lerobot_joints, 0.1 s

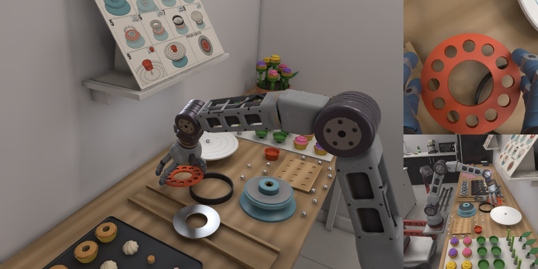R joints 1 17 91 -14 52 127, 937 -54 64, 35 -19 -91, -51 -86 -1, 112, tips 19 -71 147, 18 57 150, -18 71 147, -18 -73 146. Torso joints 146. Camera 412 624 652, 48 -74 -47, -84 -54 -2
{"j1.pos": 0.5, "j2.pos": 17.1, "j3.pos": 90.6, "j4.pos": -14.0, "j5.pos": 51.9, "j6.pos": 126.9, "grip.pos": 89, "thumb_x.pos": 18.7, "thumb_y.pos": -70.6, "thumb_z.pos": 147.0, "index_x.pos": 18.4, "index_y.pos": 57.5, "index_z.pos": 149.8, "middle_x.pos": -18.4, "middle_y.pos": 71.0, "middle_z.pos": 146.7, "ring_x.pos": -18.4, "ring_y.pos": -72.6, "ring_z.pos": 146.4, "t1.pos": 146.3}

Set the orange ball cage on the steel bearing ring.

{"j1.pos": 1.0, "j2.pos": 10.2, "j3.pos": 98.6, "j4.pos": -17.6, "j5.pos": 51.7, "j6.pos": 134.2, "grip.pos": 89, "thumb_x.pos": 18.7, "thumb_y.pos": -70.7, "thumb_z.pos": 147.0, "index_x.pos": 18.4, "index_y.pos": 57.8, "index_z.pos": 149.9, "middle_x.pos": -18.4, "middle_y.pos": 58.6, "middle_z.pos": 150.1, "ring_x.pos": -18.4, "ring_y.pos": -59.9, "ring_z.pos": 150.1, "t1.pos": 146.3}
